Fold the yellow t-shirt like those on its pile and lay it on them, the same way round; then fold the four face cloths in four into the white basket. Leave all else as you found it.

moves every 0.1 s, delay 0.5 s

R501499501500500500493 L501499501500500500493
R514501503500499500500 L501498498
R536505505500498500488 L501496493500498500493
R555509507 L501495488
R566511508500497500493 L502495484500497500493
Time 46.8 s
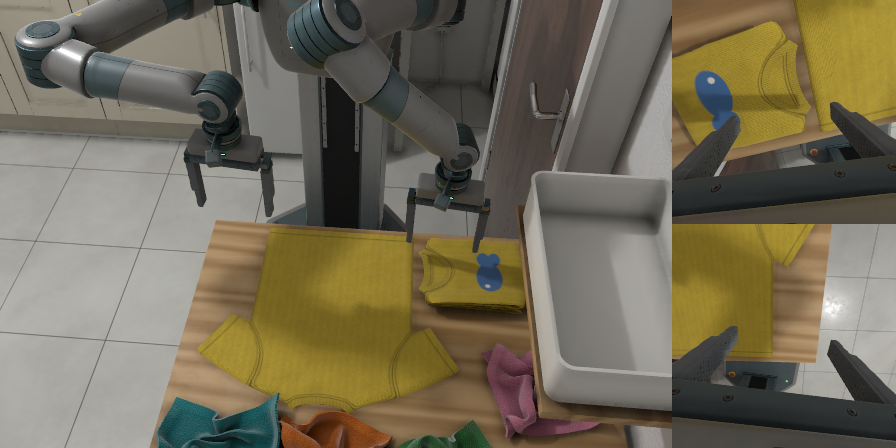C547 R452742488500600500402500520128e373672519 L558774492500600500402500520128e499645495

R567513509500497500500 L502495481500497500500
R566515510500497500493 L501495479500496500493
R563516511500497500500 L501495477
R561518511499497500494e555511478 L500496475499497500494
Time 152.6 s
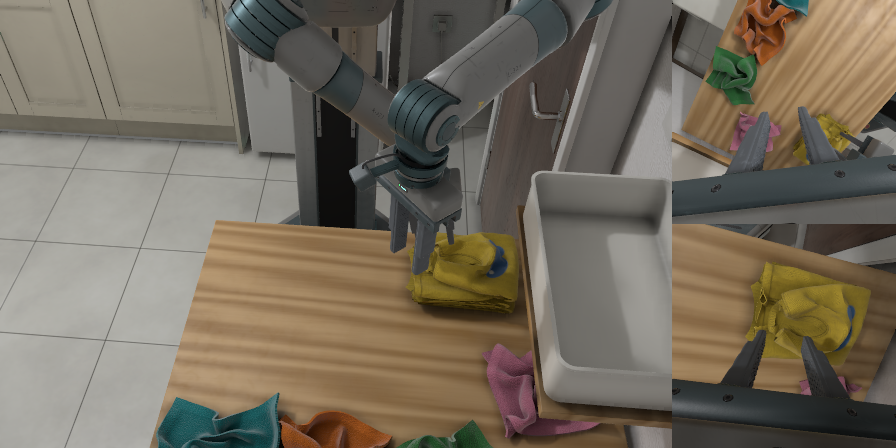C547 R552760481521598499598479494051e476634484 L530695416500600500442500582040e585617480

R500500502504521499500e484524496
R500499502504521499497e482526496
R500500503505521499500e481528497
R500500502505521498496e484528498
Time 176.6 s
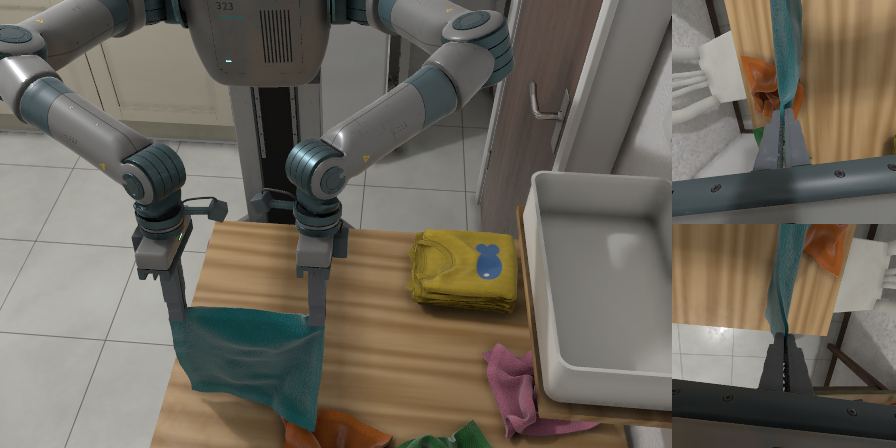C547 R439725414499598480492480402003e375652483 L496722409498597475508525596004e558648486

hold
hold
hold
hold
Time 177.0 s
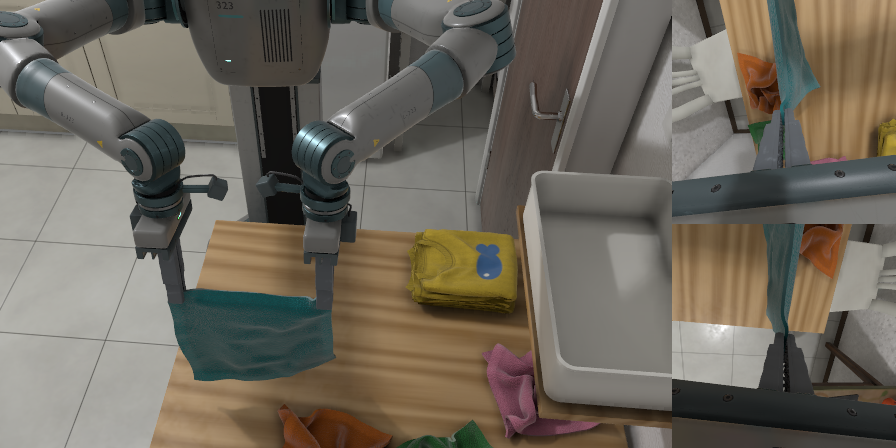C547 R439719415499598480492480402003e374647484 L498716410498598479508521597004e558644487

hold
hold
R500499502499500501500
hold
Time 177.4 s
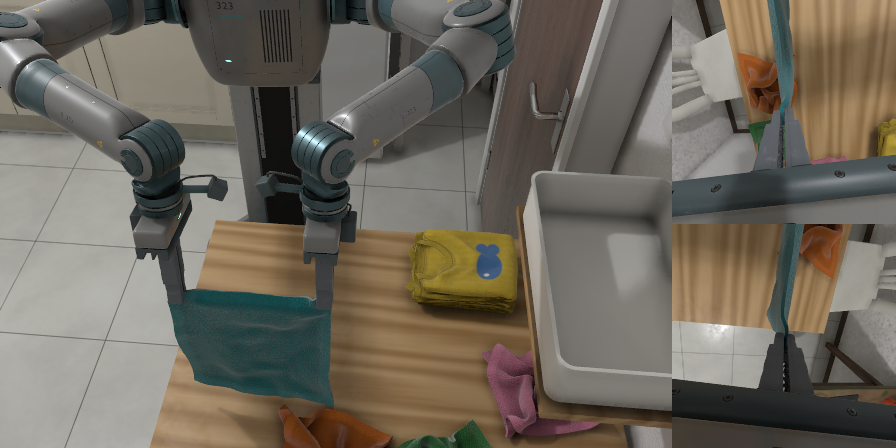C547 R439719415499598480492480402003e374647484 L498715410498598479508521597004e558644487

hold
hold
hold
hold
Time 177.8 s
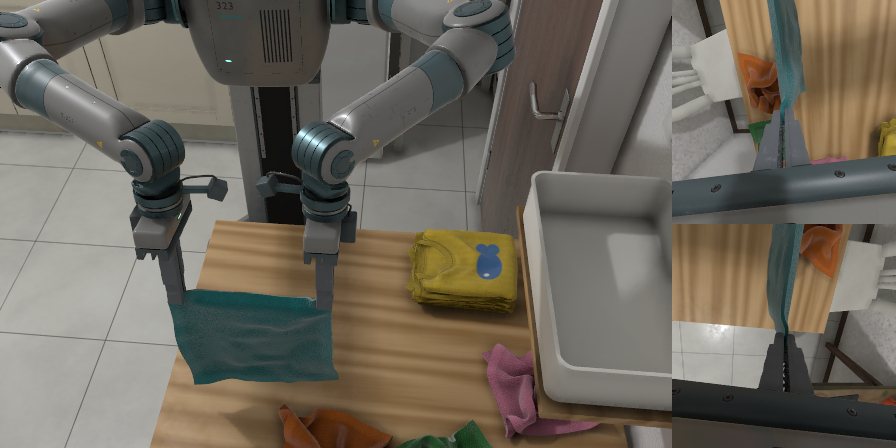C547 R439719415499598480492480402003e374647484 L498716410498598479508521597004e558644487

hold
hold
hold
R499499501
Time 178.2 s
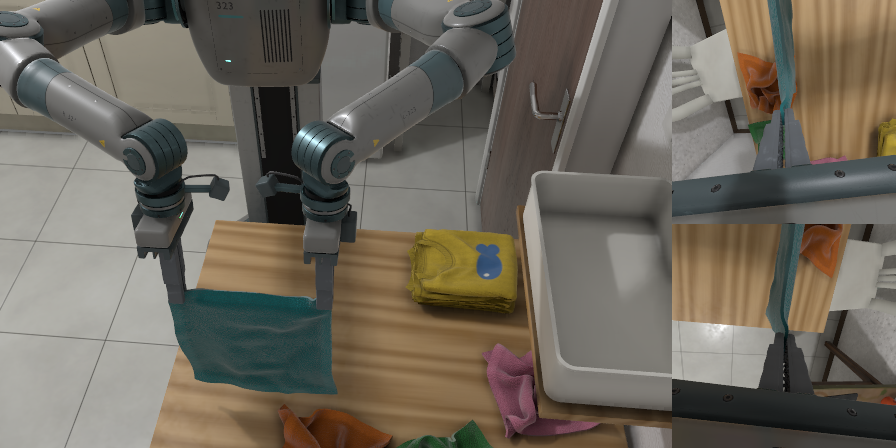C547 R439719415498598479492479403003e375646484 L498716410498598479508521597004e558644487

hold
hold
hold
hold
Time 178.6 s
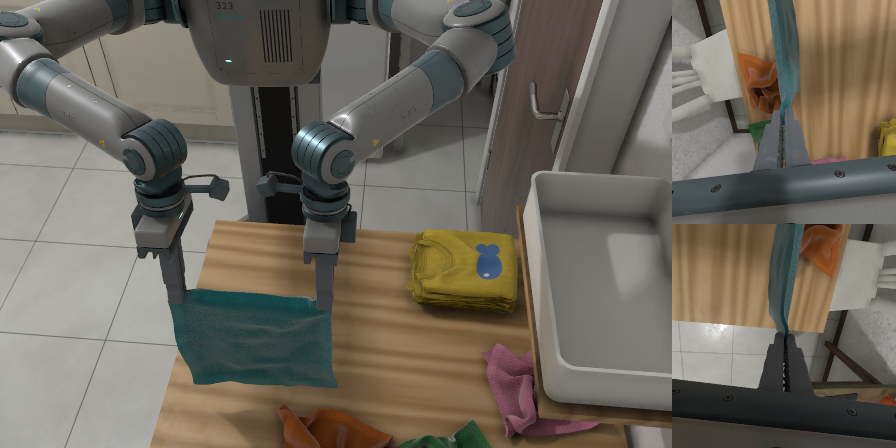C547 R439719415498598479492479403003e375646484 L498716410498598479508521597004e558644487

hold
hold
hold
hold
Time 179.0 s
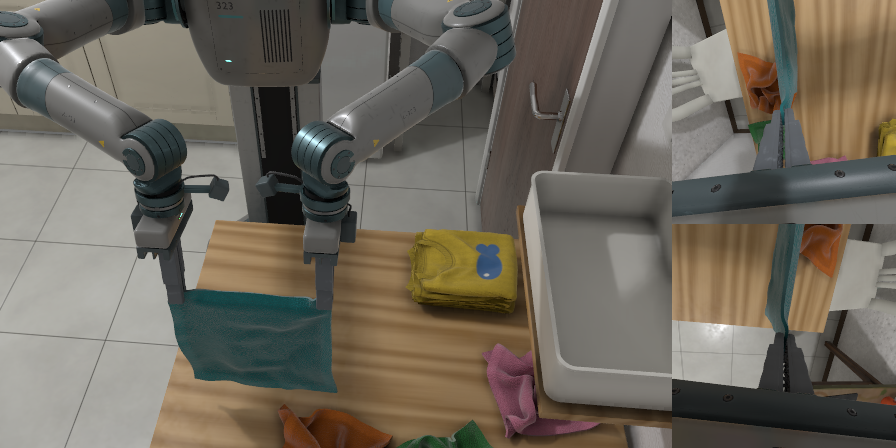C547 R439719415498598479492479403003e375646484 L498716410498598479508521597004e558644487

hold
hold
hold
hold
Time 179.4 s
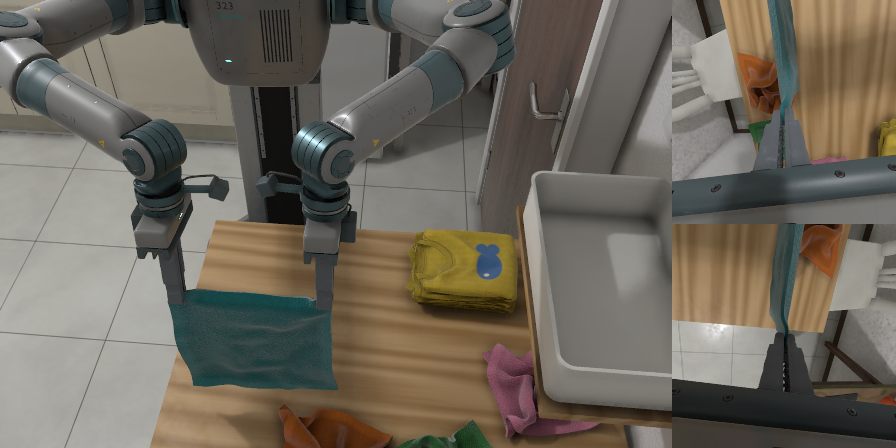C547 R439719415498598479492479403003e375646484 L498716410498598479508521597004e558644487

hold
hold
hold
hold
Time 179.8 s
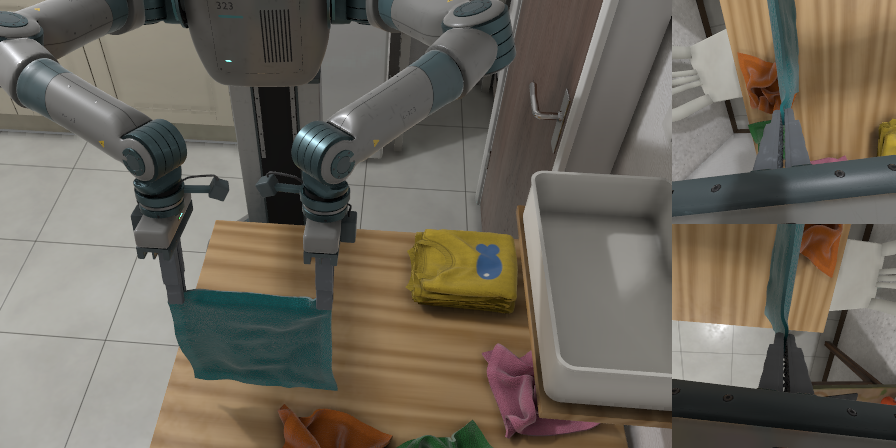C547 R439719415498598479492479403003e375646484 L498716410498598479508521597004e558644487

hold
hold
hold
hold
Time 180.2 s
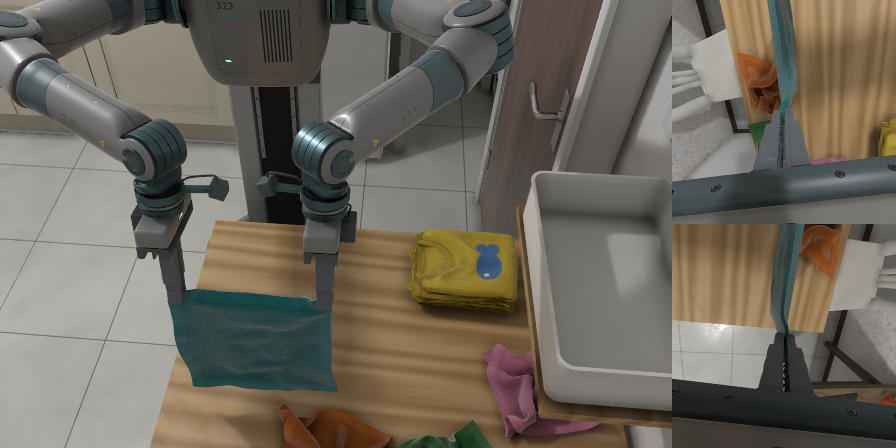C547 R439719415498598479492479403003e375646484 L498716410498598479508521597004e558644487

hold
hold
hold
hold
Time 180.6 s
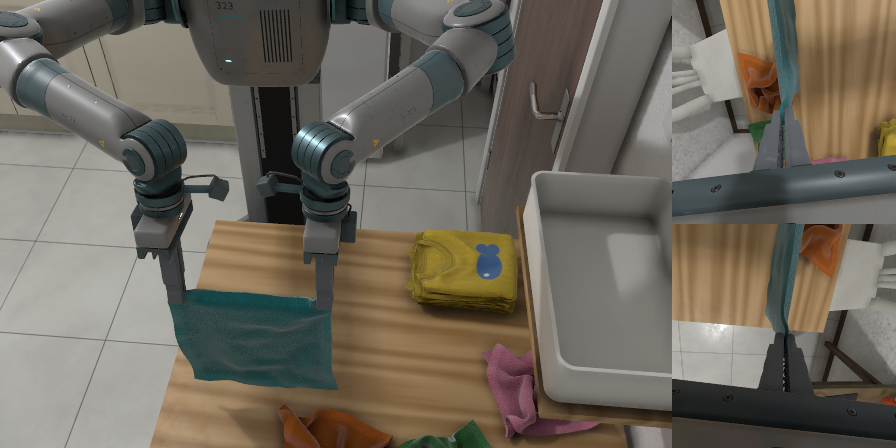C547 R439719415498598479492479403003e375646484 L498716410498598479508521597004e558644487

hold
hold
hold
hold
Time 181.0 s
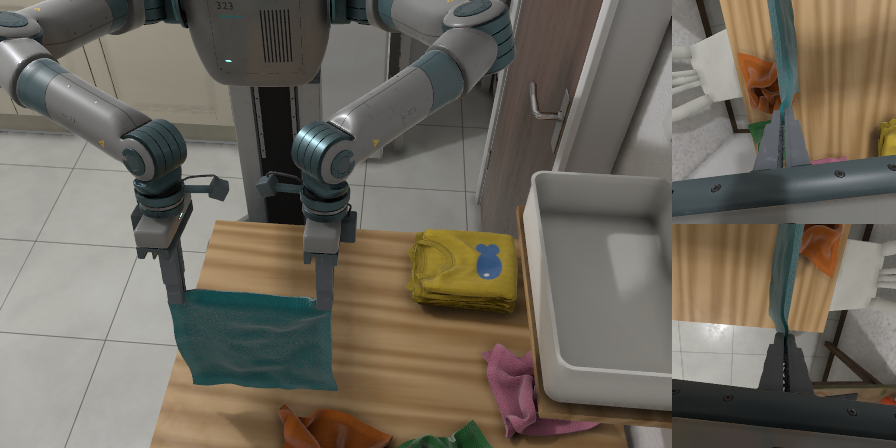C547 R439719415498598479492479403003e375646484 L498716410498598479508521597004e558644487

hold
hold
hold
hold
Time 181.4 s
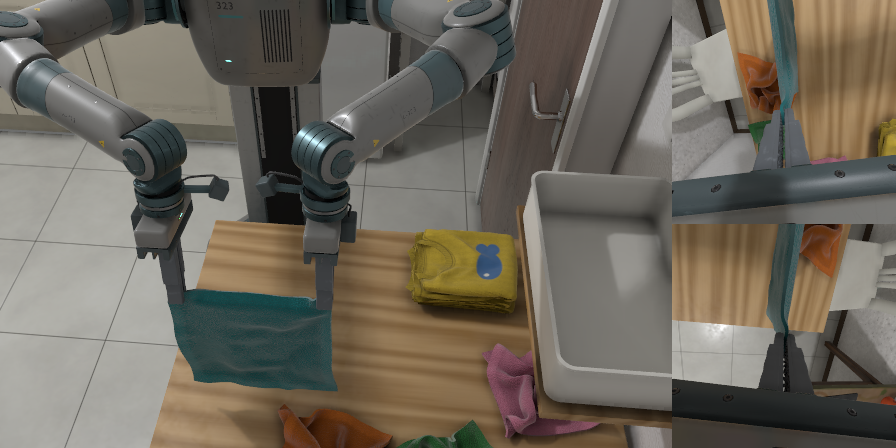C547 R439719415498598479492479403003e375646484 L498716410498598479508521597004e558644487

hold
hold
hold
R500513504499500500500 L500517505499500500500
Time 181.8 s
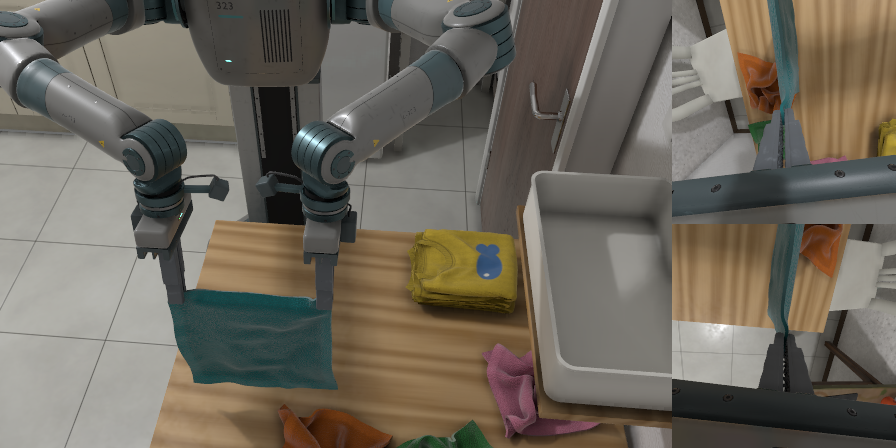C547 R439719415498598479492479403003e375646484 L498716410498598479508521597004e558644487

R500527508497500500500e495511498 L500534508497500500500
R500538512496499500500e491515498 L501548512496500500500
R500540515495499500500e490514499 L502549515495500500500
R501539520494499500500 L502545520495500500500
R501537524494500501500 L502540524494500500500
R502535529493500501500 L503537529493500501500e518512505
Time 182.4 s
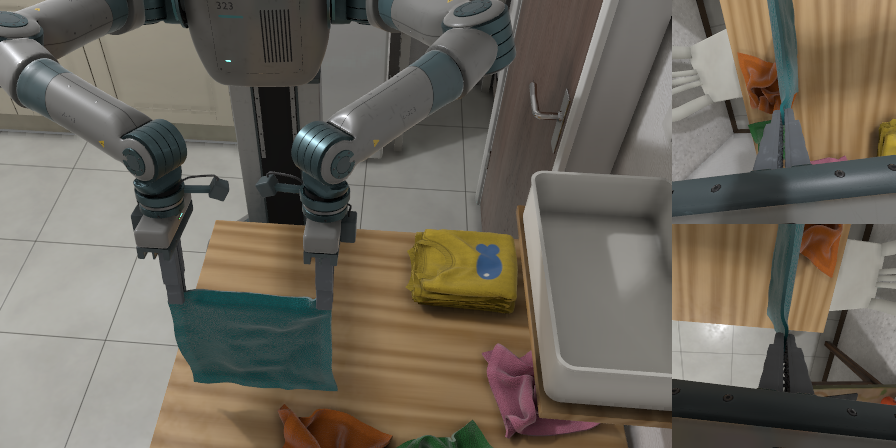C547 R439719415498598479492479403003e375647484 L498716410498598479508521597004e558645487

R502535533493500501500 L503534533493500501500
R503534536493500500500 L504533536493500501500
R503533537493500500500 L503532538493500501500
R503532538494500500500 L503532538494500501500
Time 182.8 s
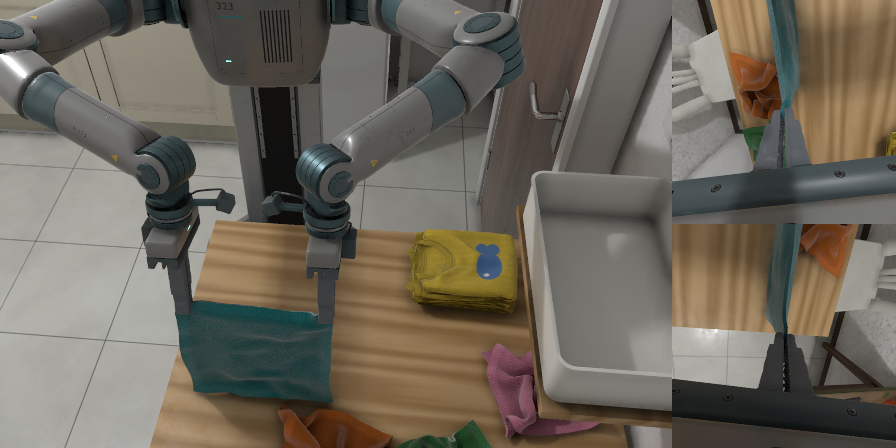C547 R439732419498597474492474404003e371650484 L498732414498597474508526596004e563651487

R503532538494500501500 L503532538495500500500
R503531539495500501500e505517495 L503531539495500500500
R503530540495500501500e505515495 L503530540495500500500
R503528540495500501500 L503528540495500500500
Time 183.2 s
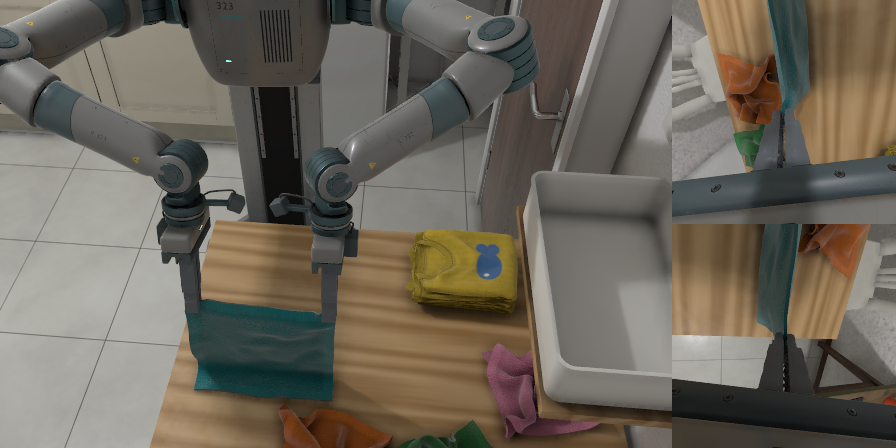C547 R440744429497594466493466406003e367654484 L499744424497594466508534594004e570654490

R504525540495500500500 L504525540495500500500
R503522539 L503521539e509518502
R503519538498500500500 L503519538498500500500e508518502
R503516538 L503516537499500500500e507516502
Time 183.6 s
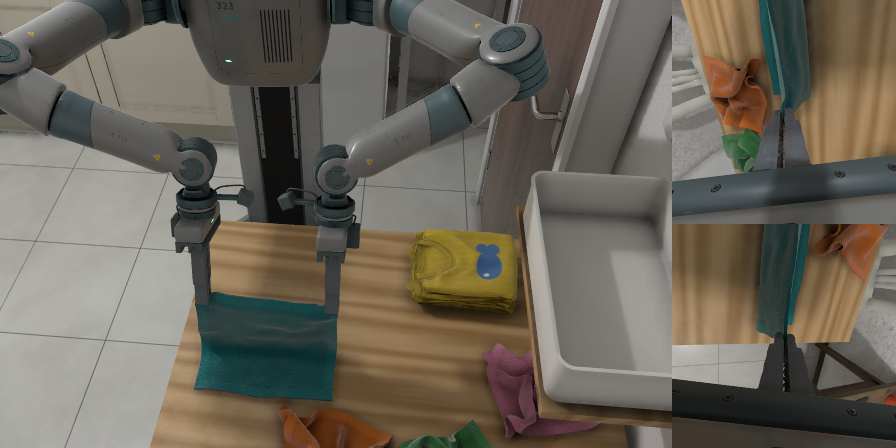C547 R441754441497592460493460409003e367659483 L500754436497592460507540591004e575659491

R503515538499500501500 L503515537499500500500e506518502
R503512537 L503512537e506516502
R502509534 L503509535499500500500e505515502
R501505525499500500500 L502505525e503509501
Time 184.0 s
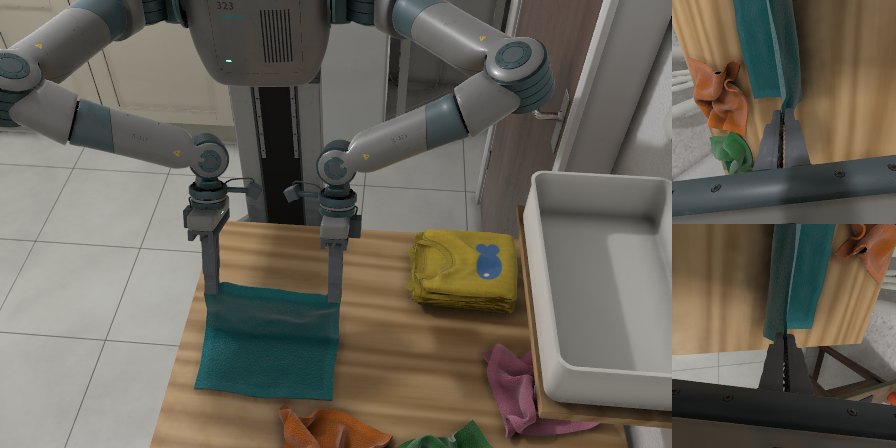C547 R442763453497589455493455411003e369664482 L501763448497589455507545589004e579666492

Le501504500
hold
hold
R499500501 L499500502
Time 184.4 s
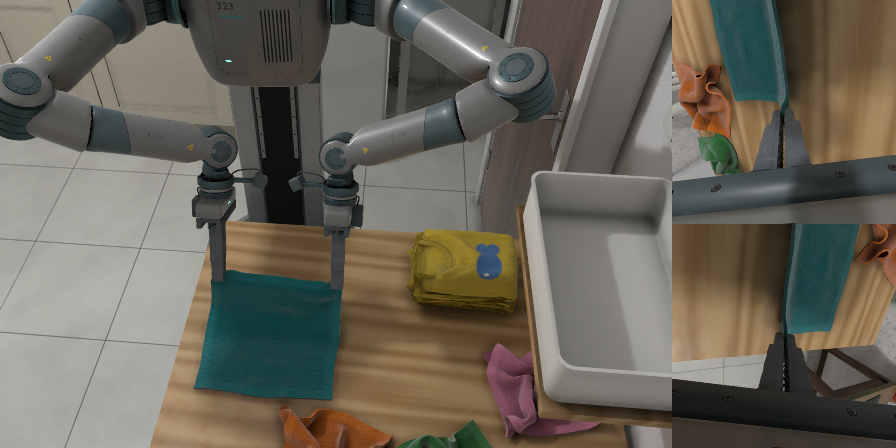C547 R443769465496589454493454412003e372670480 L502769460496589454507546588004e581672493

hold
hold
hold
hold
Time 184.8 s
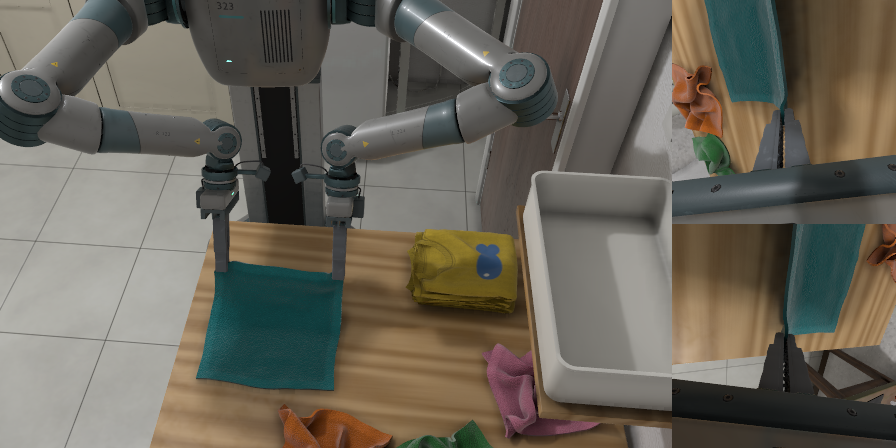C547 R444770471496588453493453412003e374672479 L503770466496588453507547588004e582674494

hold
R498495491506500500500 L499496491506500499500
R497491482512500499500 L497492481512500498500
R496489472517500499500 L496489470517500498500
R495491468519500498500 L495491466519500498500
R495497465519500497500 L494496463520500498500
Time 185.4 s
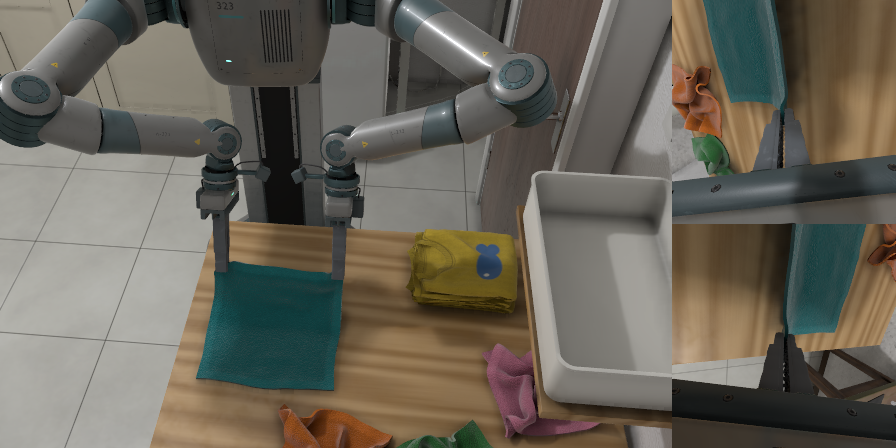C547 R443770471496588454493453412003e374672479 L503770466496588454507547588004e581674494

R495501462520500497500 L494501461520499499500
R495507460520500497500 L494507460520499499500
R495512459520500497500 L494512459520499499500e462513479
R495517459519500498500 L494517459519500498500
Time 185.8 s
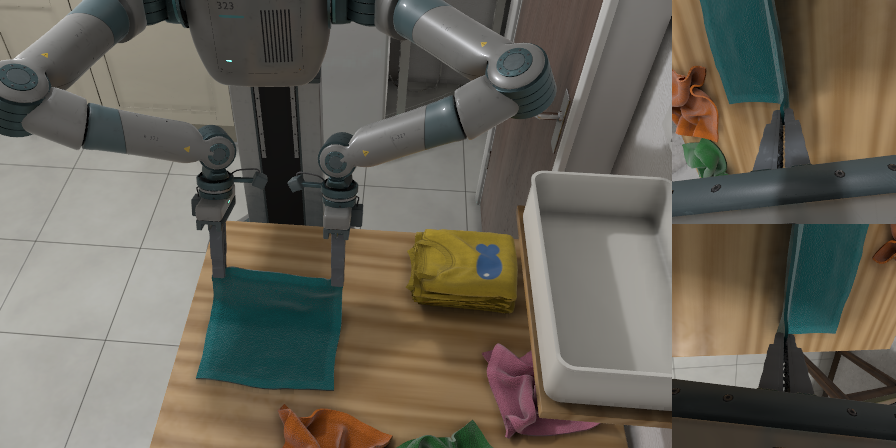C547 R443768466496594465493465407003e371668481 L502769460498594465508535593004e580669493

R494522459518500498500 L494520459518500498500
R494525461518500498500 L494524462518500498500
R495527465517500498500 L495526465517500499500
R496525471514500499500 L496525470514500499500
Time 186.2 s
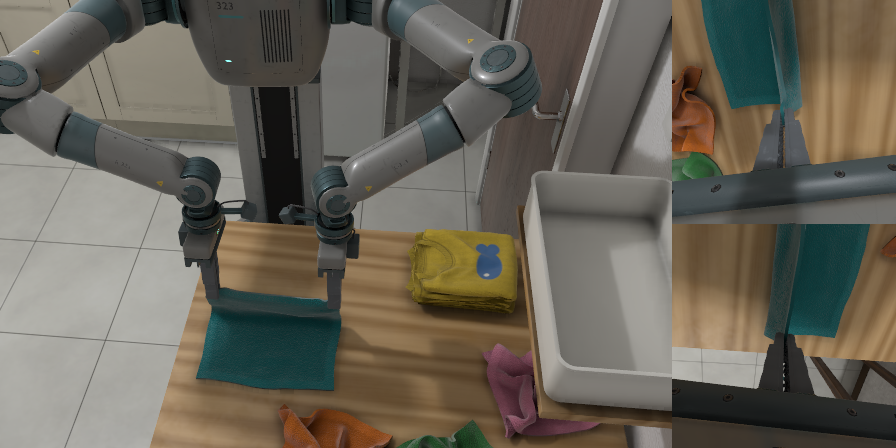C547 R441769453498599488492488401003e367667482 L501770447500599488508512599004e572665489

R497523476510500499500 L497523475510500499500
R497520480508500499500 L497520480508500499500
R497518483507500500500 L498518483506500499500
R498517487507500500500 L499517486506500499500
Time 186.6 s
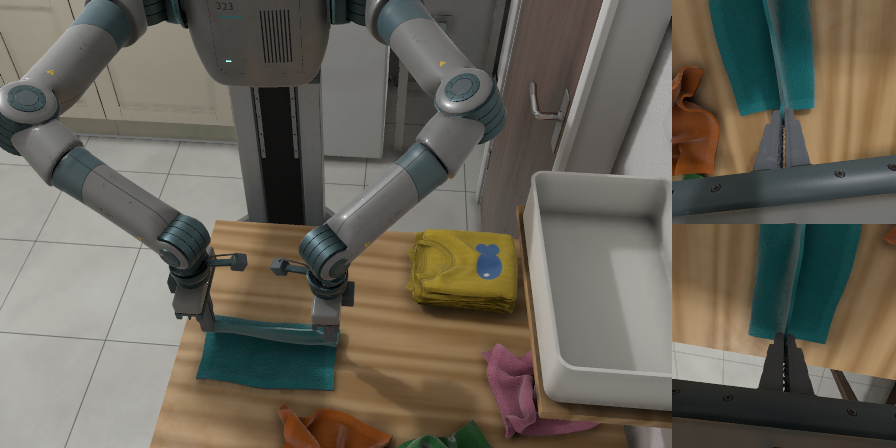C547 R440776439500600509492509401003e373677480 L499777434501600510508490599004e558673481

R498514490506500500500 L499514490506500499500
R499509495 L500509495
R499504499502500500500 L500504499
hold
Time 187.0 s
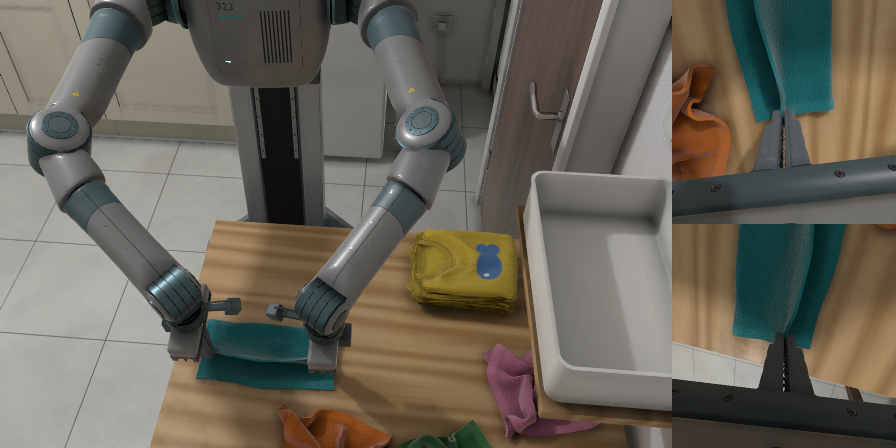C547 R439784431502597522492523403003e384689478 L498784425502597523508477597004e542686477

L500499502
hold
hold
R499500502500500500510 L500499501500500500506
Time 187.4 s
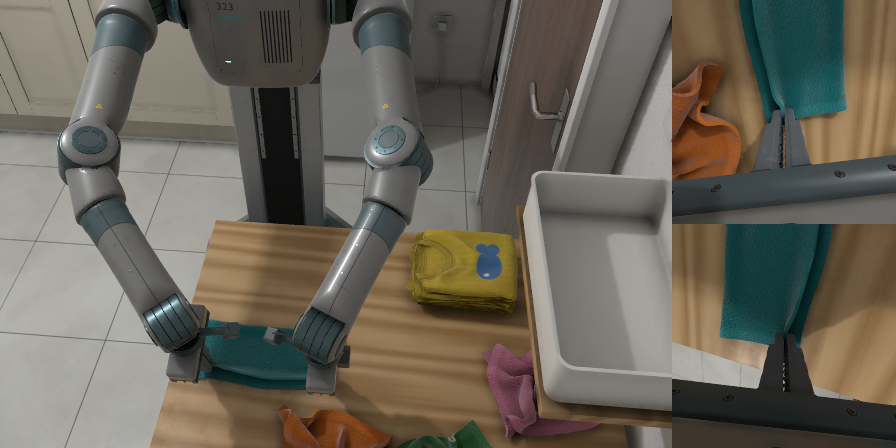C547 R439789427502596529492529405003e395696478 L498789421502596529508470595004e529695476

R499499502500500500507
hold
hold
R500499501500500500510 L500499502500500500510
R500499500 L500499501
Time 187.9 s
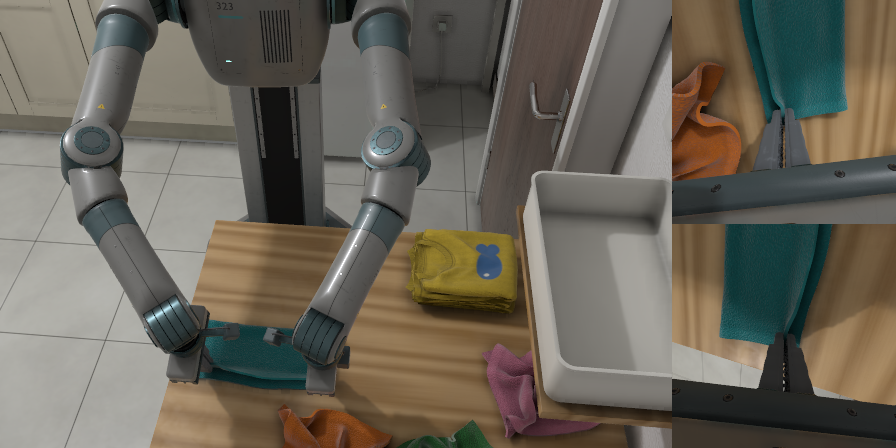C547 R439789427502596529492529405003e396697478 L498789421503596529508471595004e528696476

R500498499499500500511 L500498499499500500500
R500497496498500500500 L499496497497500500500
R499495494497500500500 L499494494496500500504
R499493491496500500500e506495500 L499492492495500500500
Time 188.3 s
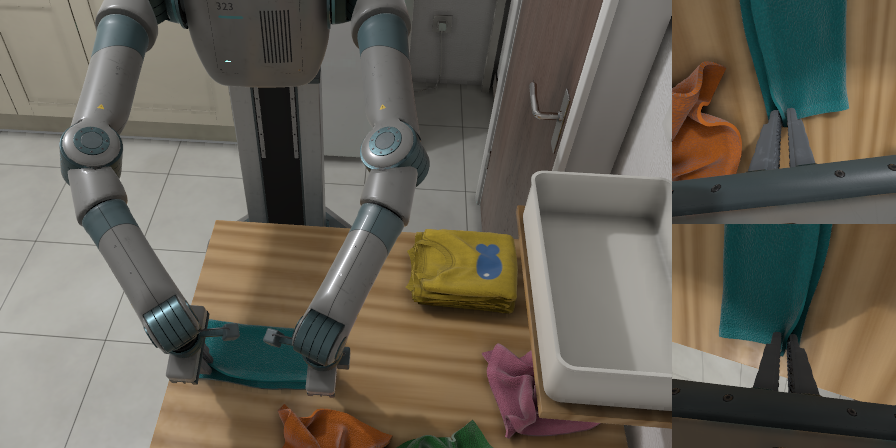C547 R438789427502596529492529405010e395697478 L498789421502596529508471595010e528696476

R498488491494500500505 L499489491495500501503
R497483491493500501500 L499483492493500501500e507484497
R497477494492500501500 L498478494492500501503
R496474496491500501500 L498473496491500501500
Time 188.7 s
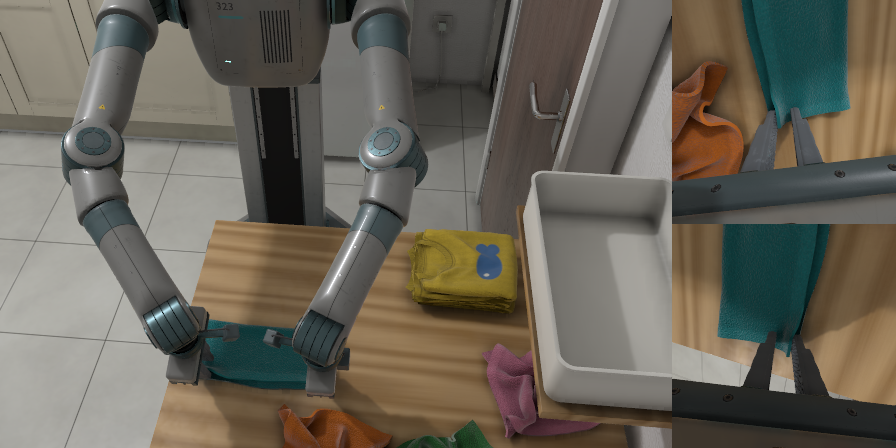C547 R439789426502596528492528404023e396697478 L498789420502596529508471595020e527696476

R495473498491500501504 L498474499492496501500
R494476501493500500500 L497477501493489500500
R492479504495500500500 L494480504495483499505
R489482506496500500500 L491483507496479499500
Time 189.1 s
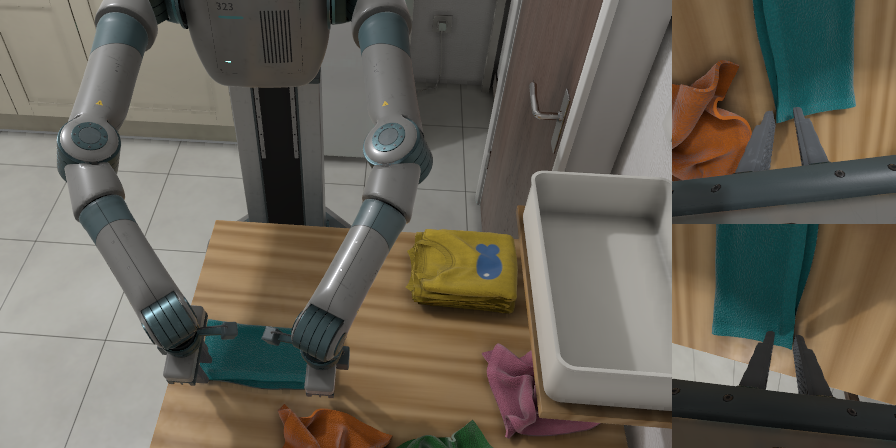C547 R438786423502597523492523403028e394693477 L497786417502597523508477597027e529693476

R485484508496500500500 L488484509496477499500
R482485509496500500500e475484504 L486485512496477499500e506484501
R480485511496500500503 L484486513496477499505e503484501
R479486512496500501500 L482487515496477499500e499482500
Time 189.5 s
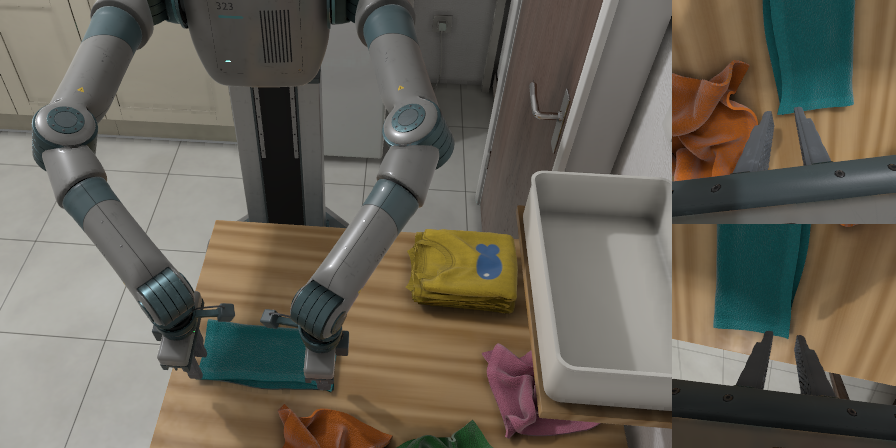C547 R437778421501599514492514401032e386685477 L497778416501599514504486599030e538683476

R478487512496500501500 L481489515496477499500
R478488512496500501500 L481490515496477499500
R478488512496500500500 L481492514496477499505
R480489512496500500500 L482495514496477499500
